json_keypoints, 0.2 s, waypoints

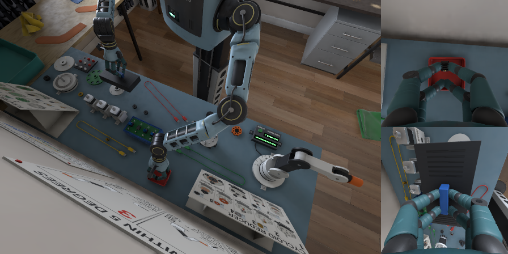R 376 -237 982, 24 15 -96, -92 -29 -28, 9, tips 19 -13 129, 19 12 130, -19 12 130, -19 -13 130. L 579 274 849, 37 15 -92, 38 -93 0, 6, tips 19 12 129, 19 -11 130, -19 -4 129, -19 4 129. Base. Camera 560 469 1684, -29 -28 -92, -69 72 0
{"right": {"points": [347.6, -255.5, 1096.6, 389.6, -232.7, 985.6, 363.0, -241.1, 977.6], "thumb": [18.6, -13.1, 129.1], "index": [18.6, 12.0, 129.9], "middle": [-18.6, 11.9, 130.1], "ring": [-18.6, -13.1, 130.2]}, "left": {"points": [534.5, 255.6, 959.2, 584.2, 261.9, 849.4, 574.2, 286.4, 849.5], "thumb": [18.5, 11.6, 129.5], "index": [18.6, -11.1, 130.3], "middle": [-18.6, -4.4, 129.1], "ring": [-18.6, 4.4, 129.1]}, "base": [0.0, 0.0, 0.000]}

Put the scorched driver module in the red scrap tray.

{"right": {"points": [347.5, -255.5, 1096.9, 385.4, -233.9, 984.7, 367.0, -239.7, 979.2], "thumb": [18.6, 15.9, 112.1], "index": [18.6, -32.0, 88.4], "middle": [-18.6, -33.1, 88.6], "ring": [-18.6, 31.9, 91.1]}, "left": {"points": [535.1, 254.6, 959.6, 583.6, 263.8, 849.7, 576.0, 282.3, 849.8], "thumb": [18.5, -19.5, 109.4], "index": [18.6, 34.9, 87.4], "middle": [-18.6, 35.2, 88.7], "ring": [-18.6, -35.2, 88.7]}}
